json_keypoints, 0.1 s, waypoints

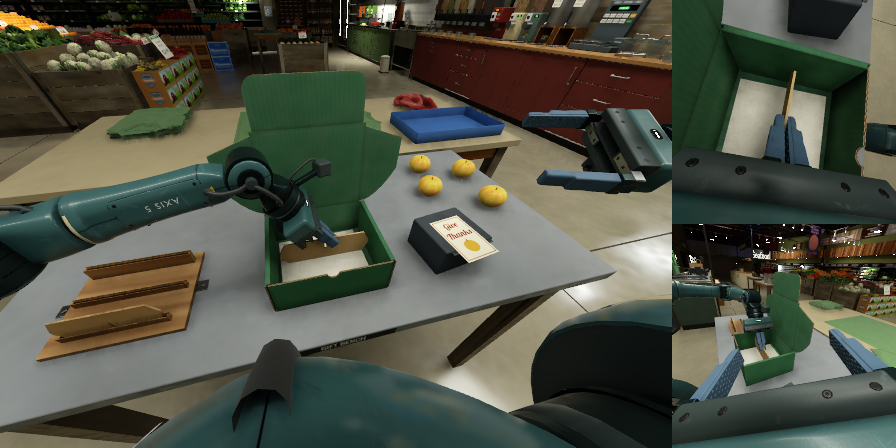R 348 -376 274, 46 88 -7, 86 -43 29, 110. L 418 -78 76, 0 -57 -82, -100 -1 0, 2. Base. Head -13 43. Camera 110 -18 414, 71 -16 -69, -22 -98 0
{"right": {"points": [292.3, -482.3, 282.7, 292.1, -348.6, 255.5, 403.5, -403.9, 293.2]}, "left": {"points": [417.0, -9.4, 173.8, 406.6, -78.4, 75.5, 428.5, -78.2, 75.5]}, "base": [0.0, 0.0, 0.000], "head": [-0.223, 0.755]}

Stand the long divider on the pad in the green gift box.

{"right": {"points": [292.3, -482.3, 282.5, 292.0, -348.6, 255.3, 403.5, -403.9, 293.0]}, "left": {"points": [416.9, -8.5, 153.9, 407.7, -77.1, 55.4, 427.8, -77.0, 55.5]}, "base": [-0.5, -0.2, 0.000], "head": [-0.224, 0.748]}
